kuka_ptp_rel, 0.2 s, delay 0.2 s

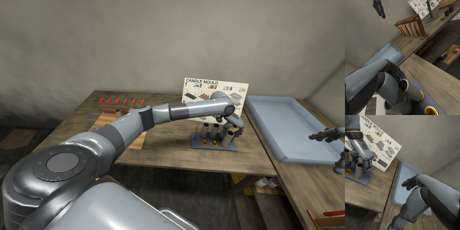R joints 2 89 6 130 73 -66 36, 515 -329 297, 0 -1 -100, 99 15 -1, 96, tips 17 -13 122, 29 106 123, 6 107 125, -18 107 121. L joints 60 27 -56 82 78 -59 -21, 602 -73 134, -2 -3 -100, -23 97 -2, 31, tips 16 -22 124, 26 -69 125, 6 -69 124, -14 -43 57. Torso joints 629. Base. Head 27 45. Camera 123 37 646, 63 32 -70, 46 -89 0

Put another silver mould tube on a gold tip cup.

R: PTP_REL {A1 0.10, A2 0.03, A3 -0.12, A4 -0.03, A5 0.01, A6 0.02, A7 0.01}
L: PTP_REL {A1 -1.00, A2 0.28, A3 -0.08, A4 0.71, A5 -0.54, A6 1.01, A7 -0.17}
L: GRIP(16.0)
